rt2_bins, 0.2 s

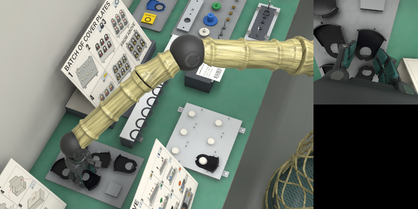R 950 -491 32, 1 1 -100, 94 35 1, 58. Base. Camera 1117 342 1716, -28 -46 -84, -82 57 -4

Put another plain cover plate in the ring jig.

0 128 128 133 128 128 128 133 128 128 128
